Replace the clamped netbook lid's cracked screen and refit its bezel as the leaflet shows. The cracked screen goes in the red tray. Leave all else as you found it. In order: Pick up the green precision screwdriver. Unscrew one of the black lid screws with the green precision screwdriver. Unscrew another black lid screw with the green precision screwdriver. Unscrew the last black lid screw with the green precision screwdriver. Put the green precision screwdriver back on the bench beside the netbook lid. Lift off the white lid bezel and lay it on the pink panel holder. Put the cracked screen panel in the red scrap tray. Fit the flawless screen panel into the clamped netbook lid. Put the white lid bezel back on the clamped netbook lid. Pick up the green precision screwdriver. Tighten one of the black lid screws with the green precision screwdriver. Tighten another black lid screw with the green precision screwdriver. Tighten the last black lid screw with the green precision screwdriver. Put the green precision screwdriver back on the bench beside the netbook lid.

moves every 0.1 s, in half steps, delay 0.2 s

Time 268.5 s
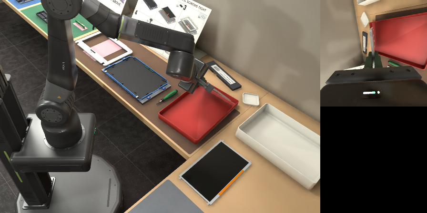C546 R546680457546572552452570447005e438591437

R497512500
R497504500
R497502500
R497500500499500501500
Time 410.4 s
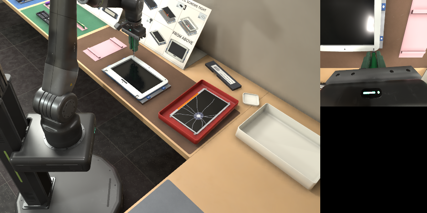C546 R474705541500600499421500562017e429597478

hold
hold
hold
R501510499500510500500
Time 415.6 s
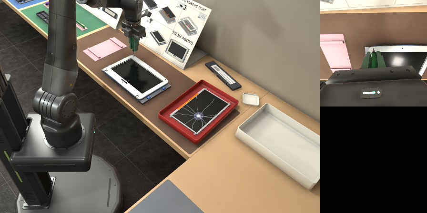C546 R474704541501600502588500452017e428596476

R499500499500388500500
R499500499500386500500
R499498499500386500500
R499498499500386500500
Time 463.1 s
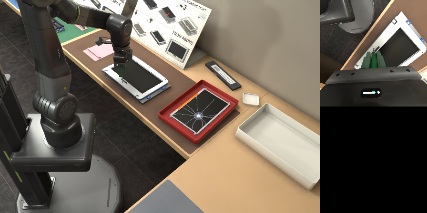C546 R465704494499600500480500598017e415587443

R500510500500428500500
R499516499500466500500
R499514499501486501500
hold
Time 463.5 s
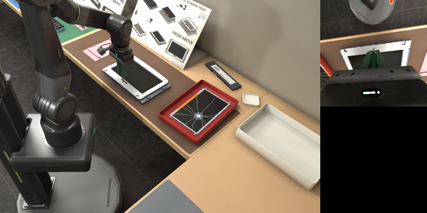C546 R465705494500600499432500573017e415587444

hold
R499514499499552501500
R499514499499602501500
R499514499501616501500
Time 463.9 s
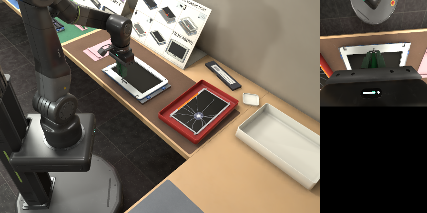C546 R465705493499600500440500580017e415587444

R500514500501618501500
R500514500500620503500
R499514501500620503500
R499514501500618500500
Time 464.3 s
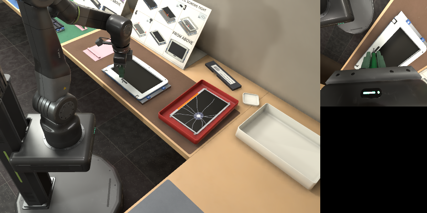C546 R465705493499600501514499599017e415587443

R499514501500618500500
R501514501501620501500
R501514501501620501500
R501514501501618501500
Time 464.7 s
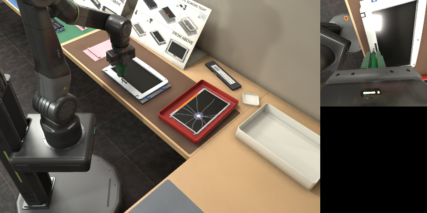C546 R465705494500600501591500541017e415587443

R501514501503618500500
R501514501503620500500
R501514501501620501500
R501514501501618501500
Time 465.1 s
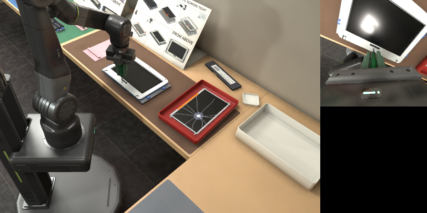C546 R465705494501600501589500454017e414587443

R503514500500618500500
R501514499500620500500
R501514499500620500500
R500514497500618500500
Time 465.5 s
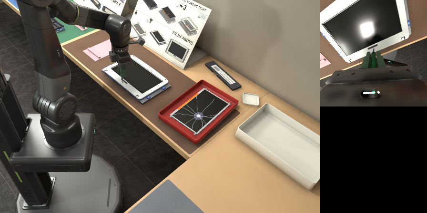C546 R465705494501600500520500402017e415587443

R500514497500618500500
R499514499501620501500
R499514499501620501500
R500514497500620500500
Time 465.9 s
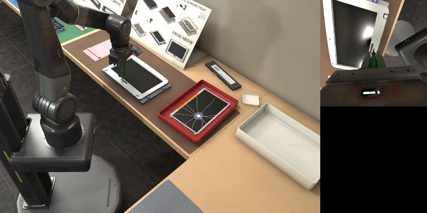C546 R465705494501600500436500423017e415587444

R500514497499618501500
R500514497499618501500
R500514497500612500500
R499514499500570500500
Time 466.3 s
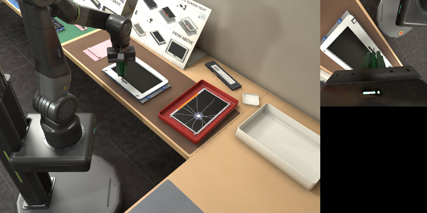C546 R465705494500600499400500502017e415587444

hold
hold
hold
hold
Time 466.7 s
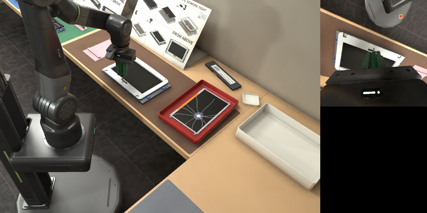C546 R465705494500600499405500531017e415587444

R500504497500496500500
R500498497500484500500
R500496497500446500500
R500496500500406500500
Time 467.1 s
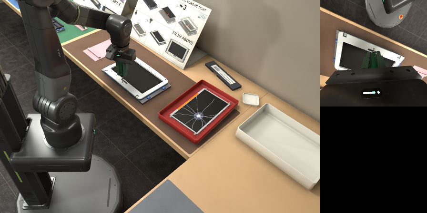C546 R465705493500600499403500526017e415587443

R500498500500390500500
R500498500500386500500
R500500500500386500500
R500500500500388500500
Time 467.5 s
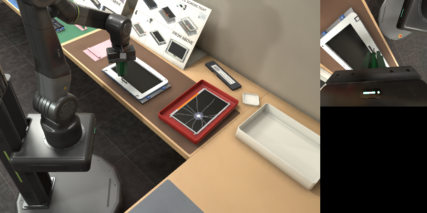C546 R465704494501600500414500449017e414587443

R500500500499388499500
R500500500499386499500
R499500499500386500500
R499500499500386500500
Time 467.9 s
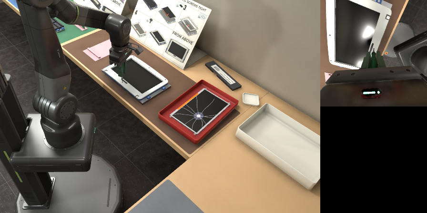C546 R465704494502600500484500401017e414587443

R500500500500386500500
R500500500500386500500
R500500500500386500500
R499500499500388500500
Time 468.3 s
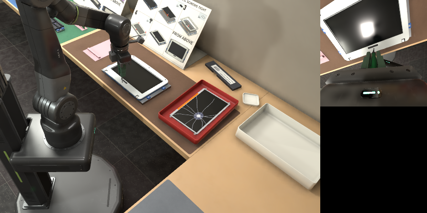C546 R465704494501600501566500425017e414587442

R500500497500388500500
R500500497501386499500
R499500499500386497500
R499498499499386499500
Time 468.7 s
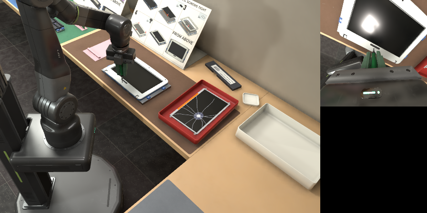C546 R465705494500600502600500502017e414587442

R501498499500386500500
R501500499500386500500
R500500497500386500500
R499500499501386499500
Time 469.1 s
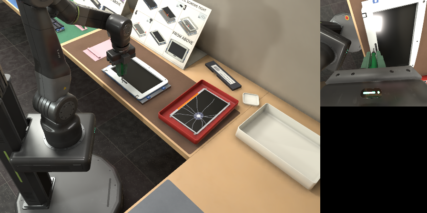C546 R465704494499600501562500578017e414587443

R501500499501388499500
R501498499500388500500
R501498499500386500500
R501502499501392499500
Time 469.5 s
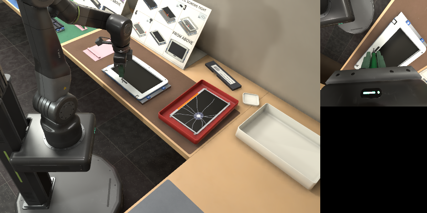C546 R465704493498600500480500598017e415587443

R499510499501428499500
R499514499500466500500
R499514499500486500500
hold
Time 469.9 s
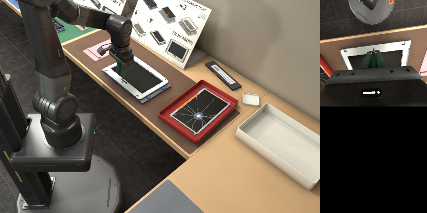C546 R465705493499600500432500573017e415587443

hold
R499514499499552501500
R499514499500602503500
R499514499501616501500
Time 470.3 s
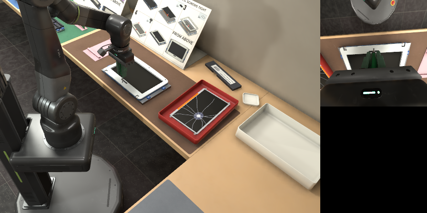C546 R465705493500600500440500580017e415587444

R500514500500618500500
R500514500499620501500
R499514499500620503500
R499514499500620503500
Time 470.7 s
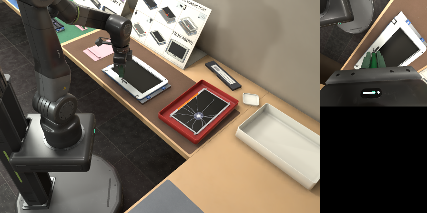C546 R465705494500600501524499597017e415587443

R499514499500620503500
R499514499500618503500
R500514500499618501500
R500514500499620501500
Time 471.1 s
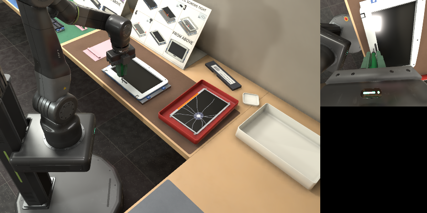C546 R465705494500600502586499551017e415587443

R500514500501620501500
R501514499501620501500
R500514497501618501500
R500514497501618501500
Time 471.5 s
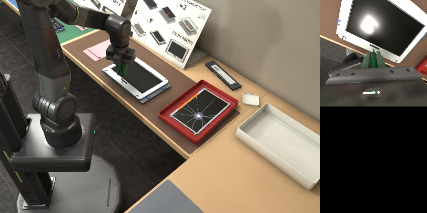C546 R465705494501600502589500454017e414587443

R500514500500618503500
R500514500500620503500
R499514499501620501500
R500514497500618500500
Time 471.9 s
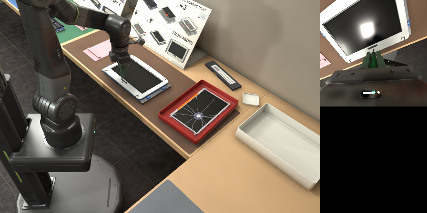C546 R465705494502600501520500402017e415587443

R500514497500618503500
R500514497500618503500
R500514497500618500500
R499514499500620500500
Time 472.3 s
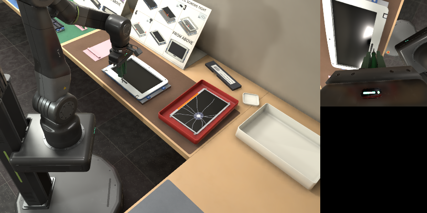C546 R465705494501600500445501417017e415587443

R499514499500620500500
R499514499501618501500
R500514497500610503500
R500514497499570501500
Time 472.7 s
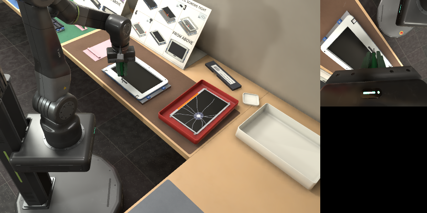C546 R465705493500600500400500502017e415587443

hold
hold
R499514499500502500500
hold
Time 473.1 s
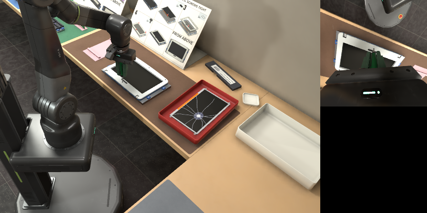C546 R465705493500600499405500532017e415587444

hold
hold
R500506497
R503500497499498501500
